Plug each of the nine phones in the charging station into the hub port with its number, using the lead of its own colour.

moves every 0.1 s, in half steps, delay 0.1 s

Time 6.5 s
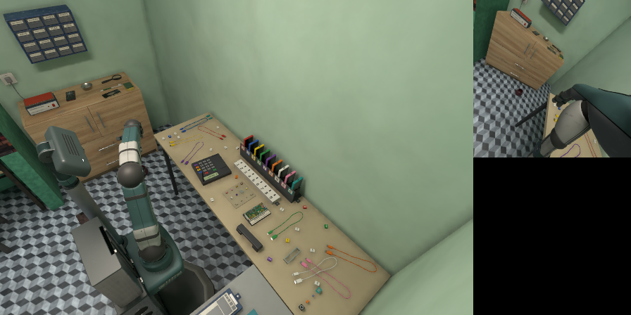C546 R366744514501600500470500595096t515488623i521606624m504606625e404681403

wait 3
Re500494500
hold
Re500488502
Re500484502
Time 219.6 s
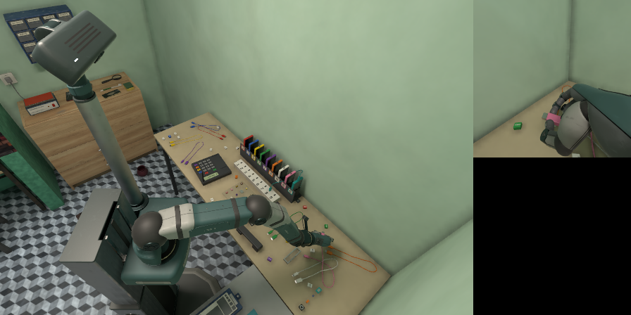C546 R611782397532573560588500453004t518533606i521559608m507546563e520670365

R464428522498494502500t502521487i502480486
R458430522498494502500t502523485i504478484
R450436523500494500500t502523485
R444440524500494500500t502525483i505477484
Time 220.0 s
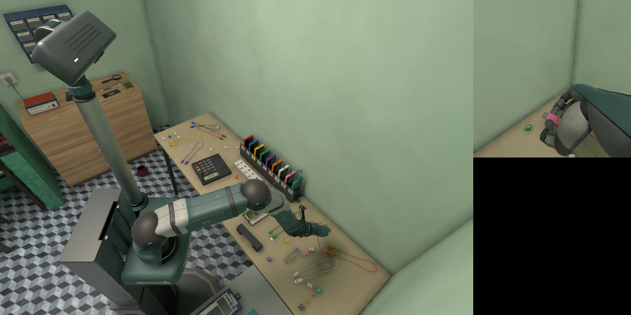C546 R604768401529574560590500456004t519533607i519559608m507546563e517656367

R442444526500492500500
R440444526500492500500
R440446524500492502500
R444448524500492502500
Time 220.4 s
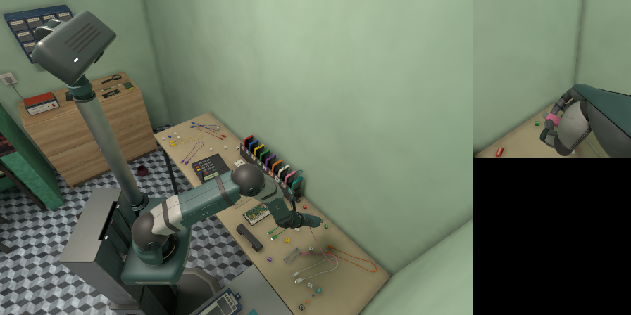C546 R591756405527574561592499461004t519533607i518559608m507546563e511641369

R454458521
R466470518500496500500
R481484510500496500500t501522485i505478485
Rt501518490i504481488m500500499
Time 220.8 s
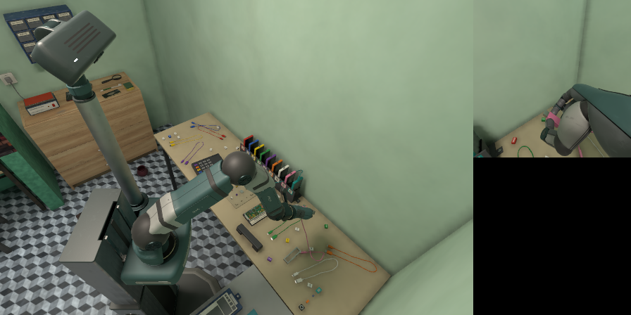C546 R581746409524574563593500464002t519535606i518559608m507546563e504631370

Rt500514493i503485491m500500498
Rt500510495i502488493
R500500502
Rm500500501
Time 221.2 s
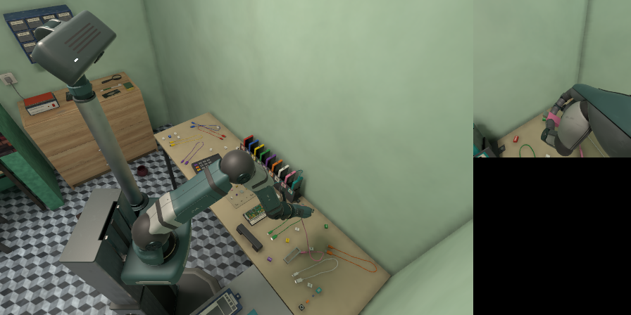C546 R580746410523574563594500465003t517534606i518559608m507546561e503630370

hold
hold
R502492496
R501482492500502500500
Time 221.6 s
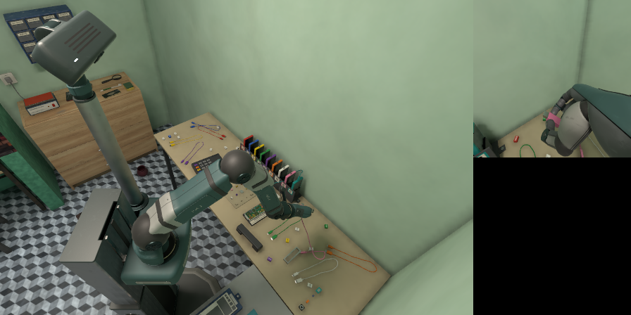C546 R580745410523574563594500465003t517534606i518559608m507546562e503629370

R501476490
R501474488500502500500
R503472488500502500500
R503470488500502500500
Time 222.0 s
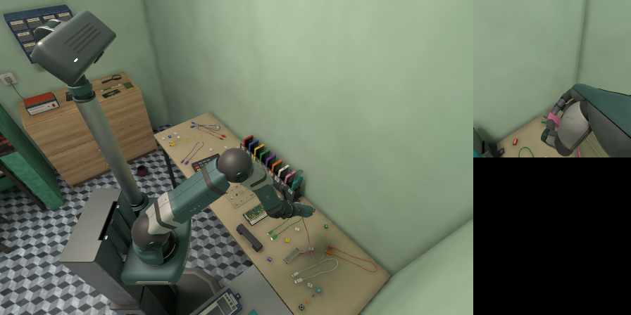C546 R581741408524574562593500464003t517534606i518559608m507546562e501626369

R502458484500504500500
R504446479
R505436475500504500500
R505430471500506500500
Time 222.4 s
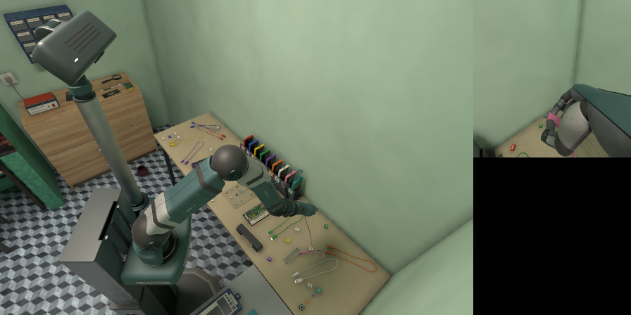C546 R581732405526574562592500462003t517534606i518559608m507546562e497620366

R505428471500506502500
R507426473500504500500
R507422471500504500500
R505418467498506500500
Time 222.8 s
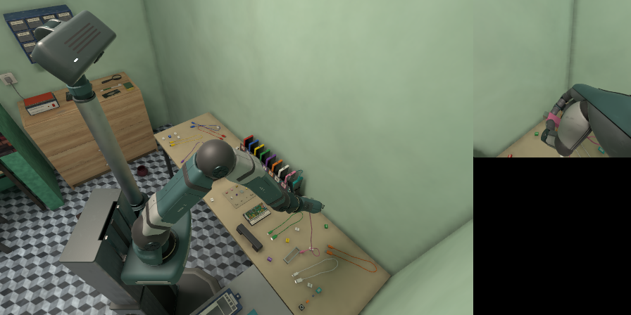C546 R583716399528574561591500458003t517534606i518559608m507546562e488610360

R503416468498506500500
R500416466498506500500
R498418466498506502500
R497420468
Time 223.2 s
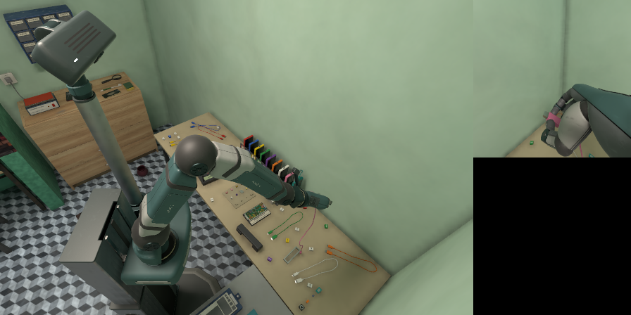C546 R583696391531575559589500454003t517534606i518559608m507546562e474601354

R492422467498504500500
R488424465498504500500
R484426463498504502500t502510495
R482430462496504502500
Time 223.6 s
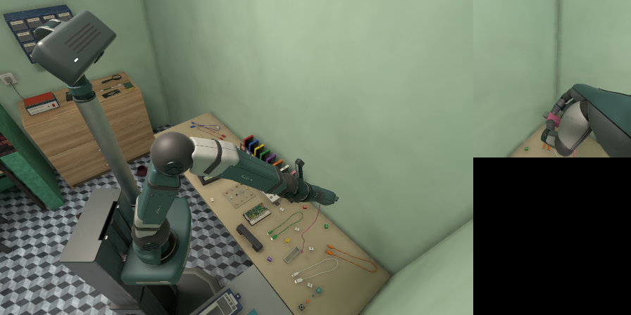C546 R582681384532576557587500451003t517534606i518559608m507546562e465597351

R478436462496504502500
R476442464496504502500
R476446466496504502500
R477450470
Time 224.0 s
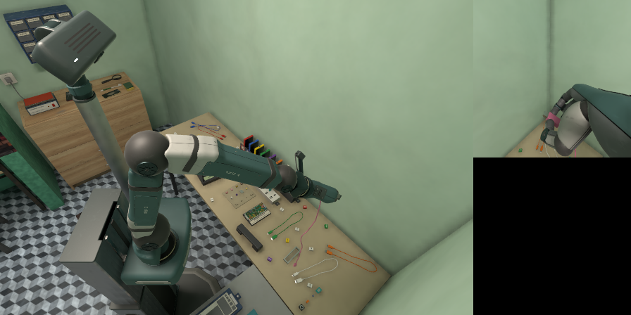C546 R577667376532578554586500448003t518534606i518559608m507546562e453593347

R475452470496504502500
R473456469
R475462470496502502500
R479468474496502502500
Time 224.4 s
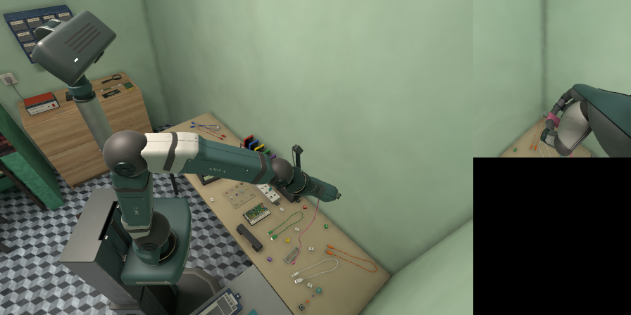C546 R571656370533579552584500446003t518534606i518559608m507546562e444592346

R484478482
R489484487498502502500
R491486489
R491486489
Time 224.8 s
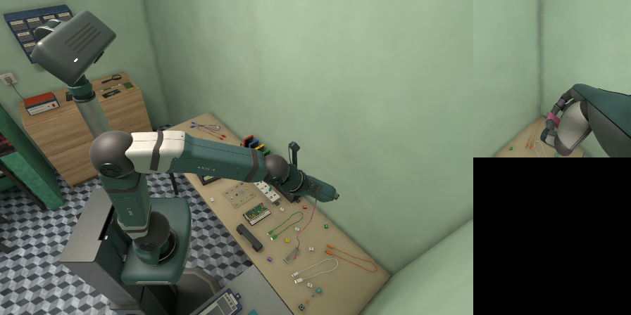C546 R567651365532580550584500445003t518534606i518559608m507546562e438592345

R491490491
R493492493t501510496i503487492
R498496496500500500500
hold
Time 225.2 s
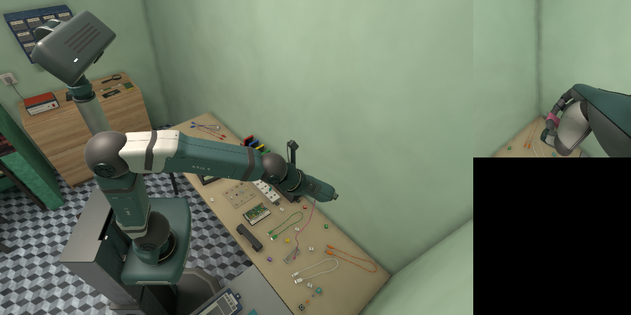C546 R565648363533581549583500445003t518534606i519559608m507546562e436592345

hold
hold
hold
hold
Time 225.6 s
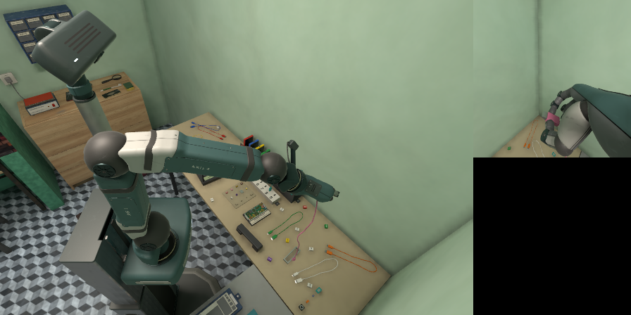C546 R565648363533581549583500444004t518533606i522558608m507546562e436592345

hold
Rt503511495
hold
B500500501
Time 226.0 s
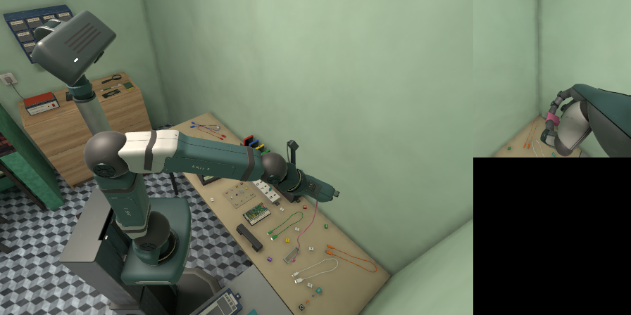C546 R565648363533581549583500444004t518533607i522558608m507546562e436592345

B497500507
B492500518
R498498498500500500500 B487500531
R494496501 B482499542
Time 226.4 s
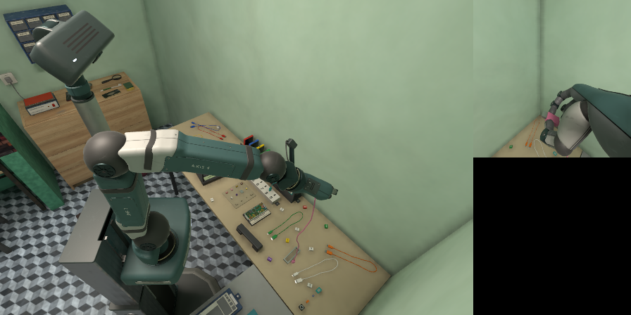C546 R564649367531581550584500446004t519533607i522558608m507546562e434592345

B477499552
R498500500 B474499560
R498500500 B471498567
B469498573
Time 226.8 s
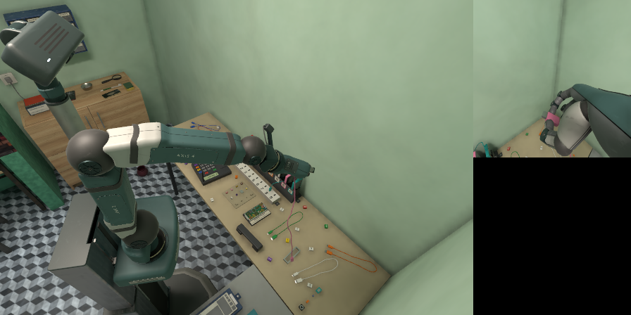C546 R549648387524581554592500460004t519533607i522558608m507546562e425592346

B467498575
B467498576
B467498576
Rt503512495 B468498574
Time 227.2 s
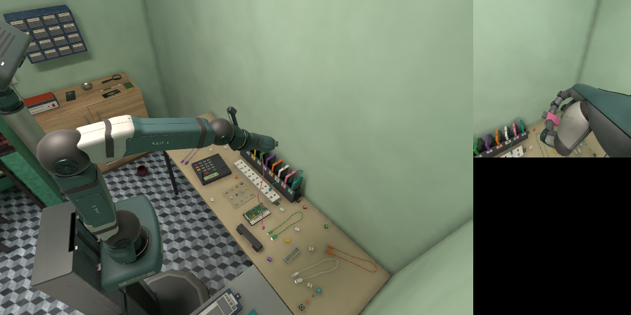C546 R522648413511581558598500482004t519533607i522558608m507546562e410592345

B470498569
B473498563
B477498554
B481499543
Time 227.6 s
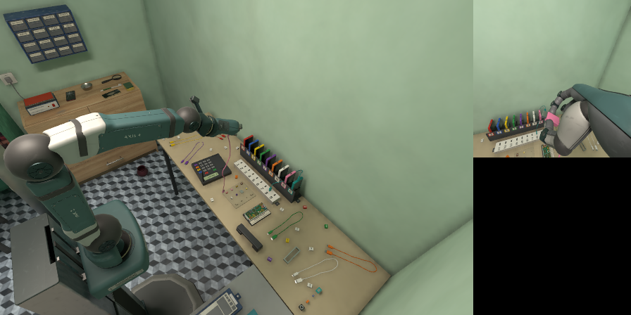C546 R492648432498581559600500503004t519533607i522558608m507546562e397592341

B485499532
R502500500 B490499521
R502500500 B496499510
B501499506
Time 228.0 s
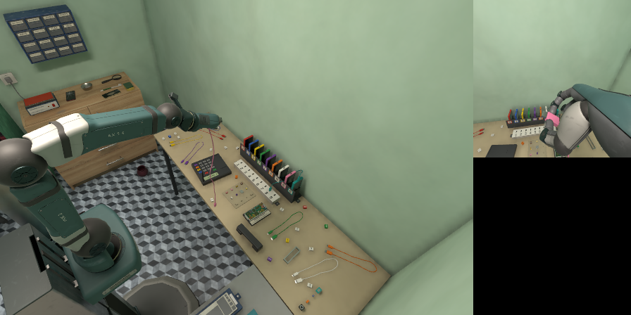C546 R476648438492581558599500513004t519533607i522558608m507546562e391592338

R504502502 B506499511
B511500522
R500500502t504512495 B516500533
R500500504 B520500542
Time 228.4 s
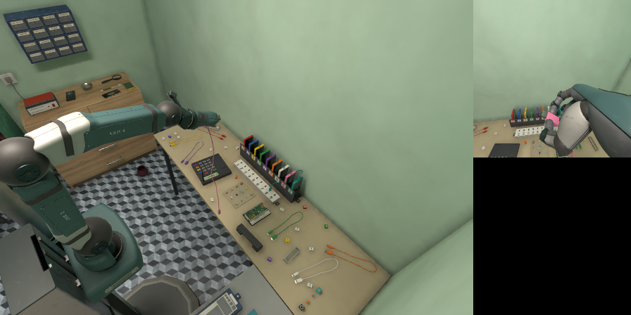C546 R474648442490581558599500517004t519533607i522558608m507546562e393592340

B524500550
B528501559
R498500500 B531502567
B534502573
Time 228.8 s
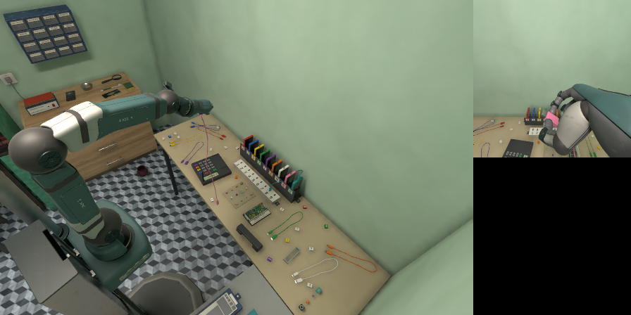C546 R464648461482581556595500530004t521533607i522558608m507546562e398592349

B536502576
R500500502 B538503580
B540503583
B541503583
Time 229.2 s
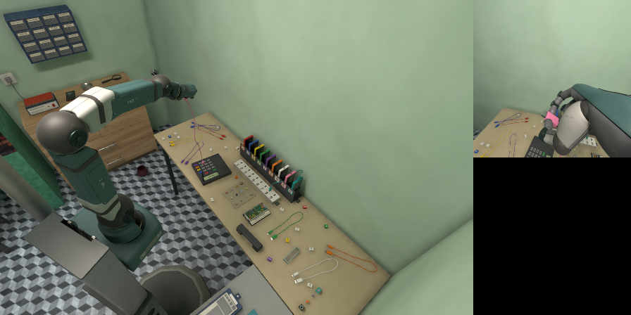C546 R444648488470581551586500551004t521533607i522558608m507546562e404592364

B540503583
B539504582
B538503579
B536503573
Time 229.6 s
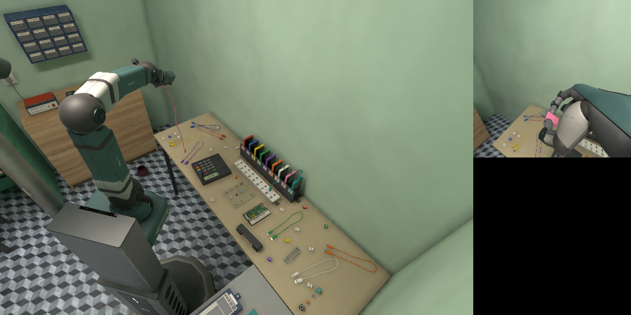C546 R414648512458581542571500570004t521533607i522558608m507546562e406592381

B534503569
B532503563
B528502554
B524502546
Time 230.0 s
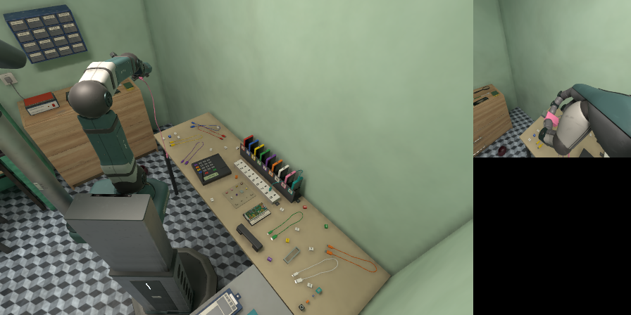C546 R384648526451581532555500584004t521533607i522558608m507546562e405592397

R502498498 B520502539
B516501530
R502500498 B510501519
B505501511
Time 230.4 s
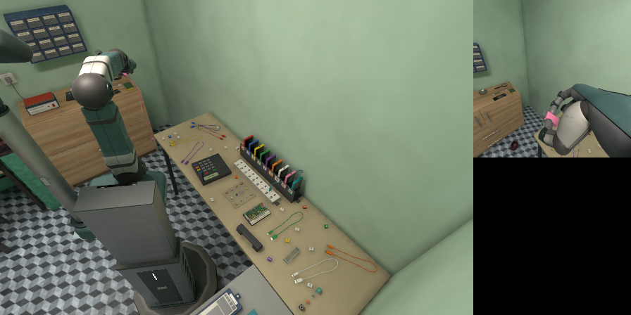C546 R366648531447581526544500590004t521533607i522558608m507546562e402592406

R504498498 B504501503
B508501495
B517501486
B527500477
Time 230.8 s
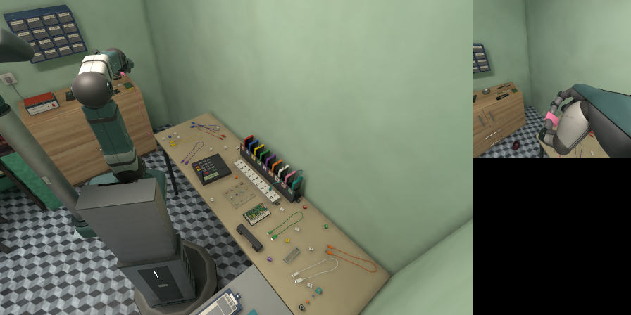C546 R365648534447581525543500590004t521533607i522558608m507546562e402592410

B536500467
R501502506 B544499461
B551499456
B557498451
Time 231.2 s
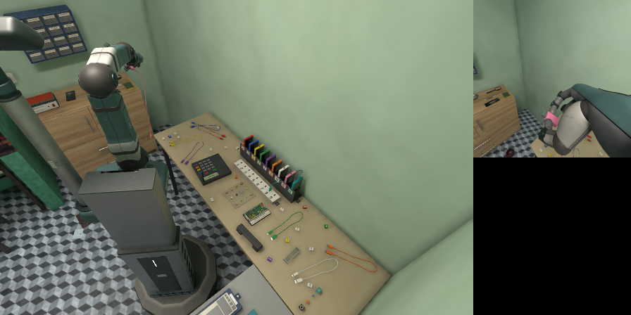C546 R373648550449581529550500587004t521533607i522558608m507546562e401592423

B562497447
B566497444
B568496444
R502500500 B569496442
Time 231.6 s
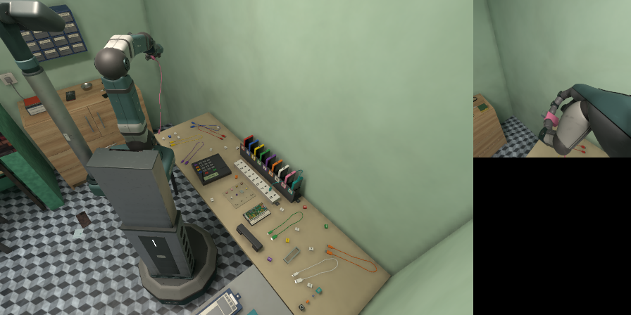C546 R394648580454581536562500579004t521533607i522558608m507546562e403592450

B568496445
B566496448
B562496451
B557496455
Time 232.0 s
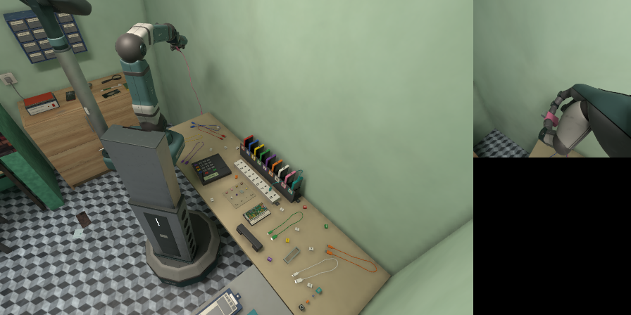C546 R422648609460581543574500567004t521533607i522558608m507546562e409592479

B551497461
B544498468
B536498475
B527498480
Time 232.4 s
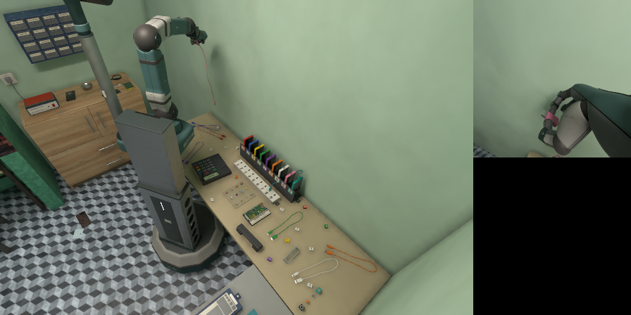C546 R447649628466581548582500558004t521533607i522558608m507546562e418592500

B517499488
R498498496 B508499496
hold
hold
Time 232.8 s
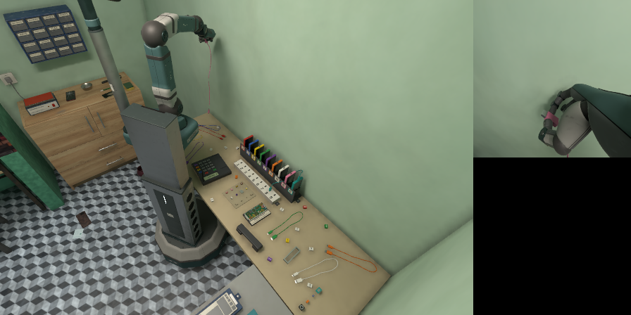C546 R456648634468581549584500554004t521533607i522558608m507546562e421592508

hold
hold
hold
hold
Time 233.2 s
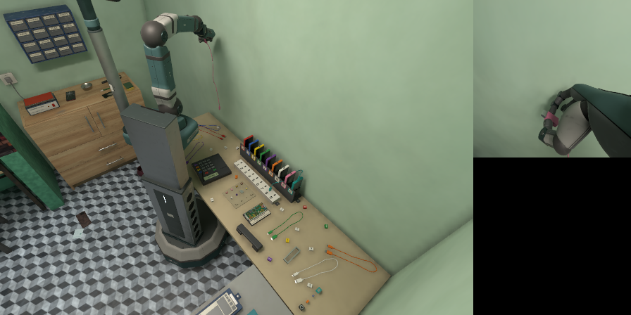C546 R456648634468581549584500554004t521533607i522558608m507546562e421592508

B500500500
hold
hold
hold
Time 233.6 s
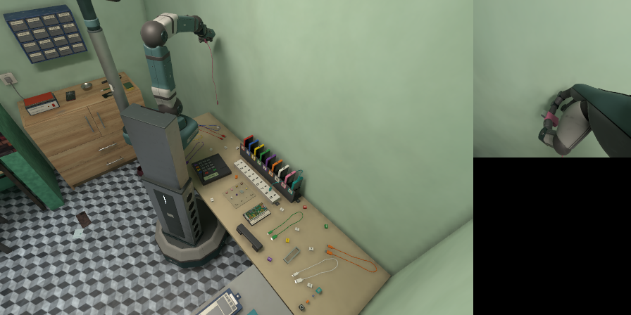C546 R456648634468581549584500554004t521533607i522558608m507546562e421592508

hold
hold
hold
hold
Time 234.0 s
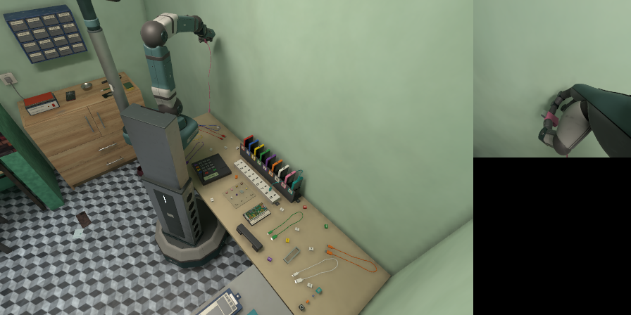C546 R456648634468581549584500554004t521533607i522558608m507546562e421592508

hold
hold
hold
hold
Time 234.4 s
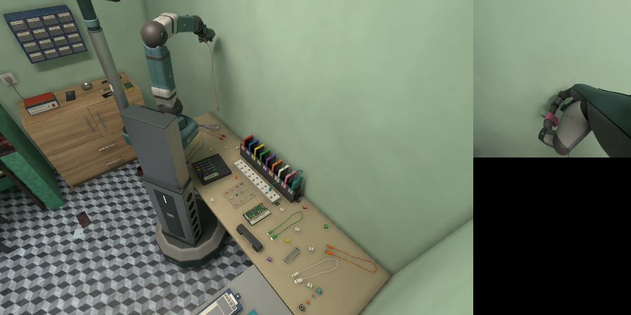C546 R456648634468581549584500554004t521533607i522558608m507546562e421592508

hold
R501500492498500500500
R505502485
R508502477496502498500
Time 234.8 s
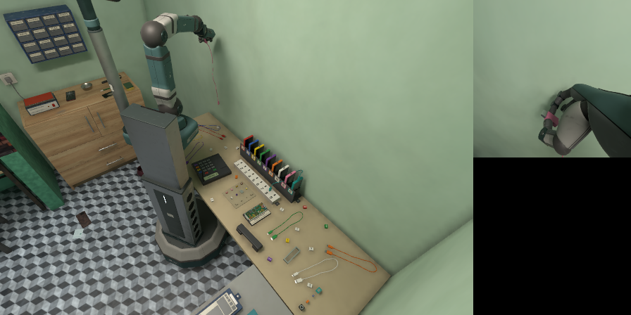C546 R456648633468581549584500554004t521533607i522558608m507546562e421592507

R511504473494502499500
R511504471492502499500
R513504467490502501500
R517506456486504501500
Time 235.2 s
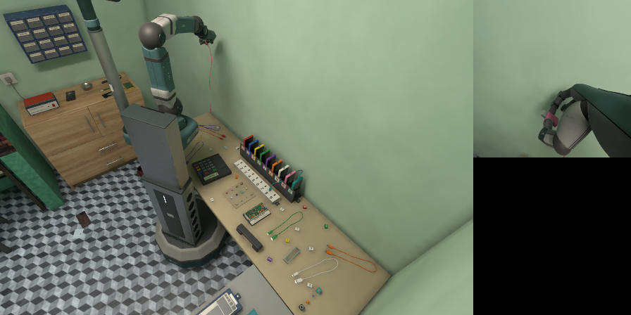C546 R458649628469583546585502553004t521533607i522558608m507546562e420592504

R522510443484504500500
R529512431480504500500t502514493i499487492
R534514420476506503500
R540516417474508503500t502516491i500485490
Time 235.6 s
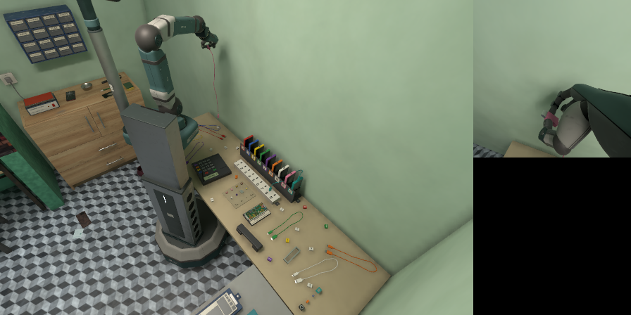C546 R462652615470588537586509550004t521533607i522558608m507546562e417592499

R544516417472508505500t502519490i502483490
R546518419473508507500t502520488i503482488
R550518418473510507500t501522487i504480487
R548522417475510509500t501523485i505478484
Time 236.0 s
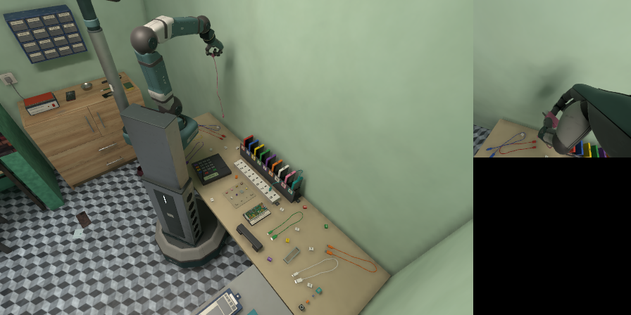C546 R470655597468592522589521542003t523534606i518558608m507546562e414593497

R546526417477510508500t500523486
R546524421479508508500
R548522425483508508500
R549518434486508505500
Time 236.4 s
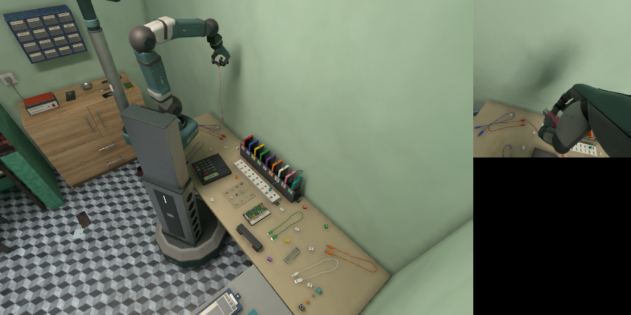C546 R478660580463592509589533531002t523535605i518559608m507546562e412593499

R547518445492508503500
R536522456496506500500
R525524465498504498500
R519518472498504500500
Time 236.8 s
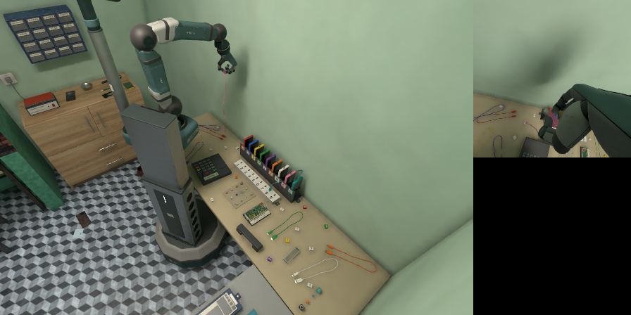C546 R486665568461592505590537523002t523535605i518559608m507546562e412593501

R517510474t499520488i505479484
R518506480498502500500t498517491i504482487m500500499
R517506486t498513494i503485490m500500498
R509508493t498509496i502488493m500500499
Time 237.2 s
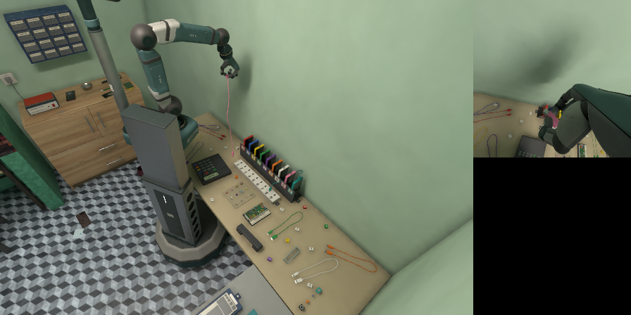C546 R490668563461592504590537520002t522535606i518559608m507546562e412593502

R504508496500500498500
R502504498m500500501
hold
R502500500
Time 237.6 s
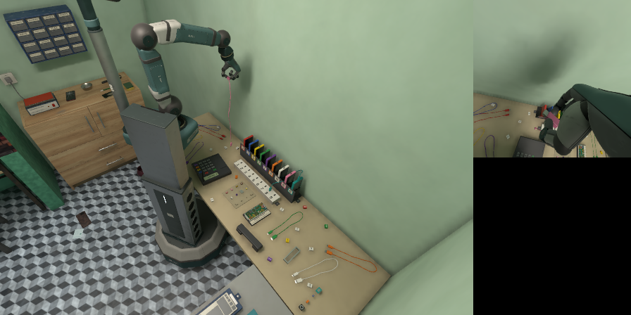C546 R491669562462592504591537520003t520534606i518558608m507546561e413592503

hold
hold
hold
hold
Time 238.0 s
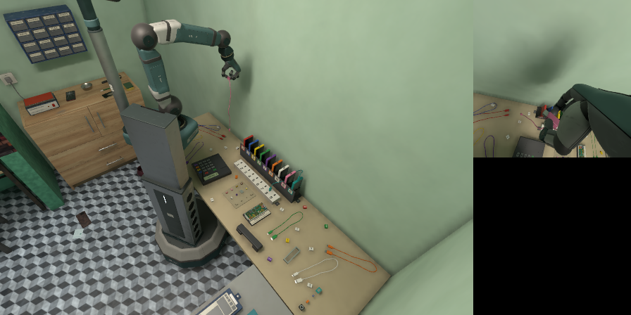C546 R491669562462592504591537520004t520533607i518558608m507546562e413592503

hold
hold
hold
hold
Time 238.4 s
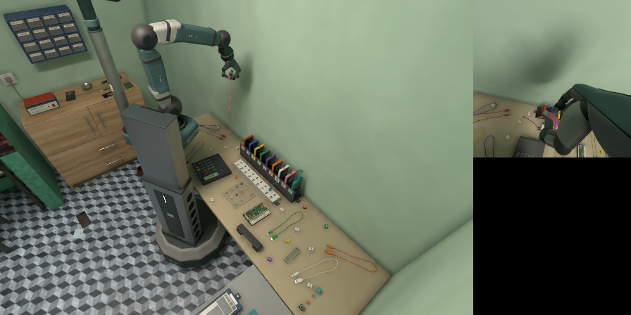C546 R491669562462592504591537520004t520533607i518558608m507546562e413592503

hold
hold
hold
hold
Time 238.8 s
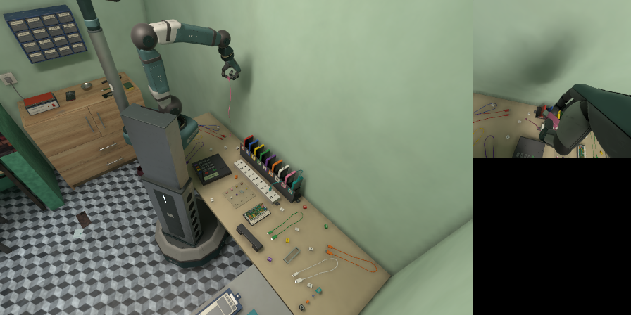C546 R491669562462592504591537520004t520533607i518558608m507546562e413592503

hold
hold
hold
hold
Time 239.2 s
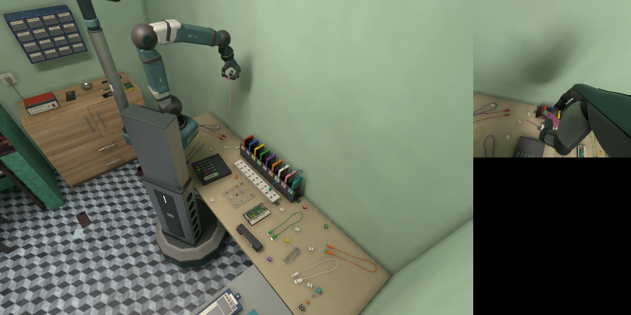C546 R491669562462592504591537520004t520533607i518558608m507546562e413592503

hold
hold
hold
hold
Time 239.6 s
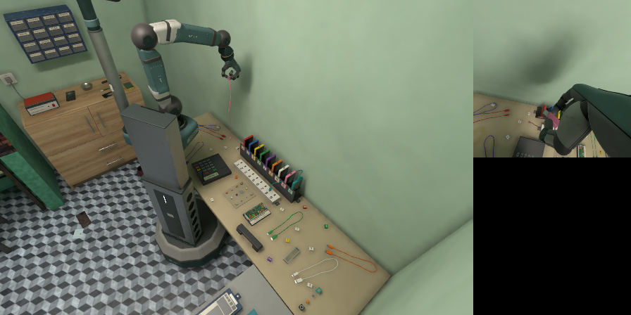C546 R491669562462592504591537520004t520533607i518558608m507546562e413592503

Rt499511495i503488492m500499501
hold
hold
hold
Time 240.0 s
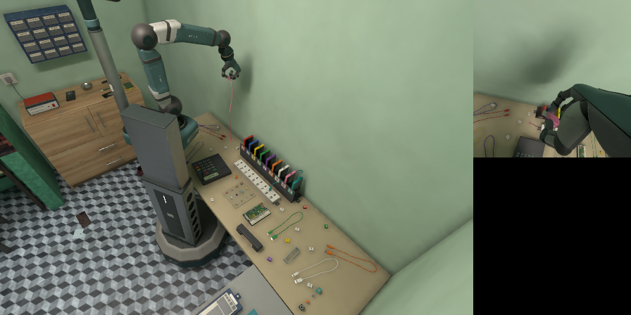C546 R491669562462592504591537520003t519533607i523558608m507545562e413592503

hold
hold
hold
hold
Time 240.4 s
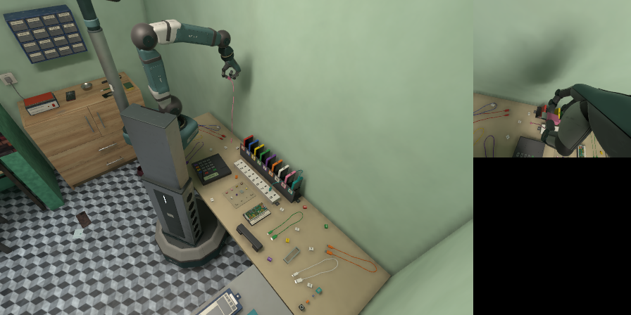C546 R491669562462592504591537520002t517534607i525558608m507545563e413592503

Rt504511495i496488492
hold
hold
hold
